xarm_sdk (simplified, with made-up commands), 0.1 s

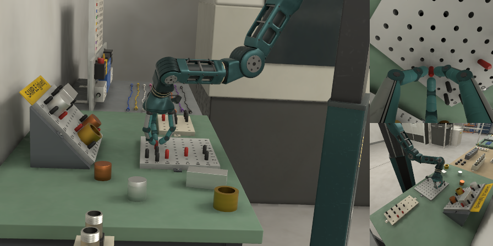R 423 257 47, 1 0 -100, -69 73 -1, 15, tips 0 -16 151, 12 7 151, -15 9 151. Base. Camera -238 1686 499, 36 -90 -24, -92 -38 6
arm.set_servo_cartesian([422.6, 257.4, 47.1, -179.6, 0.0, -136.6])
arm.set_gripper_position(87)
arm.move_thumb(0.0, -16.1, 151.3)
arm.move_index(12.5, 7.2, 150.7)
arm.move_middle(-14.8, 8.5, 151.4)
base.move(0.0, 0.0, 0.0)

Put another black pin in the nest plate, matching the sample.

arm.set_servo_cartesian([425.6, 242.8, 72.0, -179.6, 0.0, -136.1])
arm.set_gripper_position(131)
arm.move_thumb(0.0, -19.8, 151.9)
arm.move_index(17.3, 9.5, 151.7)
arm.move_middle(-18.1, 10.5, 152.0)
base.move(0.1, 0.0, 0.0)
